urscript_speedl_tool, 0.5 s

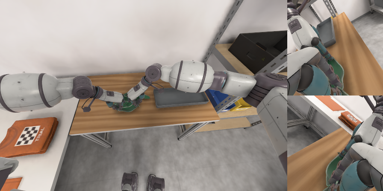R -48 578 339, -1 100 0, -95 -1 -32, 0, tips 21 44 153, 29 62 154, 6 59 154. L -161 577 307, 0 100 0, -95 0 -31, 0, tips 21 -45 153, 31 -63 155, 5 -59 154. Camera 1432, 0 82 57, 100 0 0

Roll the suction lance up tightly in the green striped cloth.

speedl(in_tool([-0.012, -0.007, -0.027, 0.00, 0.00, 0.12]), a=5) # right
rq_move(255) # right
set_thumb([0.000, 0.000, 0.000]) # right
set_index([0.000, 0.000, 0.000]) # right
set_middle([0.000, 0.000, 0.000]) # right
speedl(in_tool([-0.021, -0.009, -0.026, 0.02, 0.00, 0.09]), a=5) # left
rq_move(254) # left
set_thumb([0.000, 0.000, 0.000]) # left
set_index([0.000, 0.000, 0.000]) # left
set_middle([0.000, 0.000, 0.000]) # left
